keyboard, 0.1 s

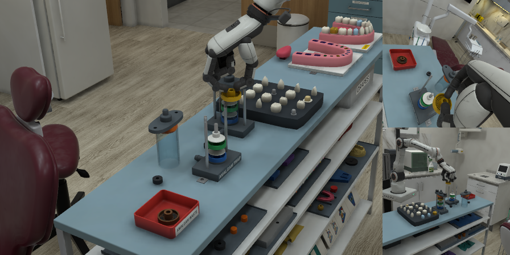R 74 594 1334, 2 100 -5, -100 1 -9, 2, tips 24 49 155, 26 82 157, 9 64 89, -15 60 80, -31 59 72. Base. Camera 802, -2 46 89, 100 5 0

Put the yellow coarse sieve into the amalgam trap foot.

> a12 f8 s7 x2
